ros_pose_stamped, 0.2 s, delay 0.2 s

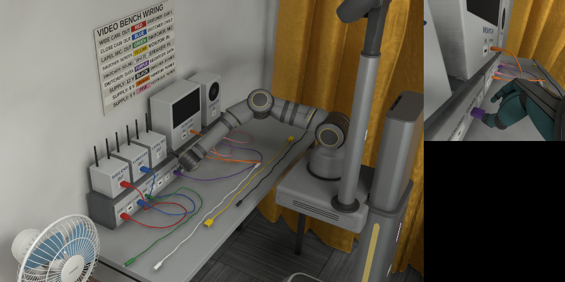R 565 173 76, 63 -6 -78, -10 -99 0, 16, tips 12 20 104, 13 60 106, 5 37 60. Base. Camera -390 1476 1174, 46 -72 -52, -85 -53 0
pose: {position: {x: 0.5650, y: 0.1733, z: 0.0764}, orientation: {x: 0.941, y: -0.048, z: 0.334, w: 0.016}}
gripper: {position: 0.0159}
thumb: {thumb_x: 0.0124, thumb_y: 0.0199, thumb_z: 0.1042}
index: {index_x: 0.0127, index_y: 0.0597, index_z: 0.1057}
middle: {middle_x: 0.0051, middle_y: 0.0371, middle_z: 0.0596}
base: {forward: 0.0000, left: 0.0000, turn_left: 0.000}

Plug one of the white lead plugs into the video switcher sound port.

pose: {position: {x: 0.5312, y: 0.1725, z: 0.1028}, orientation: {x: 0.942, y: -0.048, z: 0.333, w: 0.017}}
gripper: {position: 0.0155}
thumb: {thumb_x: 0.0121, thumb_y: 0.0192, thumb_z: 0.1048}
index: {index_x: 0.0127, index_y: 0.0583, index_z: 0.1055}
middle: {middle_x: 0.0051, middle_y: 0.0371, middle_z: 0.0616}
base: {forward: 0.0001, left: 0.0001, turn_left: 0.000}
